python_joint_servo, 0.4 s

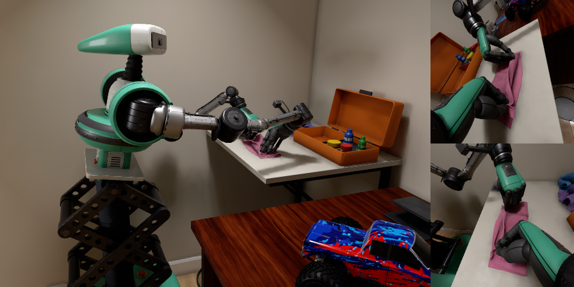R joints 87 5 -45 27 87 -104 -42, 574 -60 28, -58 0 -81, 21 97 -14, 0, tips 14 41 125, 23 51 126, 5 46 124, -12 46 122, -28 49 110. L joints 53 15 -18 92 50 -95 -29, 581 100 25, 0 0 -100, -52 86 0, 0, tips 14 -41 125, 22 -53 127, 4 -47 124, -13 -47 122, -27 -49 109. Torso joints 189. Base. Camera -102 -1298 498, 33 89 -31, 94 -35 1
right.servo_j([1.511, 0.086, -0.786, 0.469, 1.517, -1.820, -0.741])
right.gripper.move(0.000)
right.move_thumb(0.014, 0.041, 0.125)
right.move_index(0.023, 0.051, 0.126)
right.move_middle(0.005, 0.046, 0.124)
right.move_ring(-0.012, 0.046, 0.122)
right.move_little(-0.028, 0.049, 0.110)
left.servo_j([0.917, 0.264, -0.310, 1.602, 0.872, -1.654, -0.506])
left.gripper.move(0.000)
left.move_thumb(0.014, -0.041, 0.125)
left.move_index(0.022, -0.053, 0.127)
left.move_middle(0.004, -0.047, 0.124)
left.move_ring(-0.013, -0.047, 0.122)
left.move_little(-0.027, -0.049, 0.109)
torso.move(0.189)
base.move(0.000, 0.000, 0.000)

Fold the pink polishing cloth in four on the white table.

right.servo_j([1.479, 0.133, -0.778, 0.597, 1.513, -1.803, -0.687])
right.move_thumb(0.016, 0.058, 0.119)
right.move_index(0.020, 0.039, 0.122)
right.move_middle(0.004, 0.043, 0.124)
right.move_ring(-0.012, 0.047, 0.122)
right.move_little(-0.027, 0.049, 0.109)
left.servo_j([0.931, 0.262, -0.309, 1.598, 0.871, -1.658, -0.501])
left.move_thumb(0.016, -0.057, 0.119)
left.move_index(0.020, -0.041, 0.123)
left.move_middle(0.004, -0.045, 0.124)
left.move_ring(-0.013, -0.048, 0.122)
left.move_little(-0.027, -0.050, 0.109)
